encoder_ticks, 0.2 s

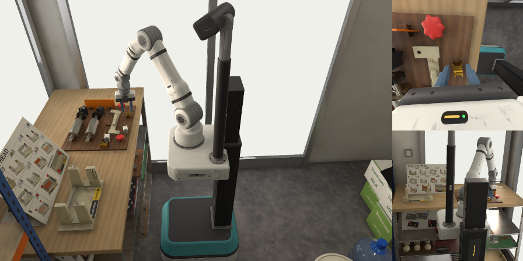R joints 40 29 115 1 36 43, 422 -301 56, 0 1 -100, -99 -12 0, 39. Torso joints 556. Base. Camera 84 1231 1099, -4 -78 -62, -100 4 1
2502,2377,3362,2054,2459,2538,39,556,0,0,2048

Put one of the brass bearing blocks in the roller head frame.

2502,2385,3363,2054,2450,2532,39,556,0,0,2048
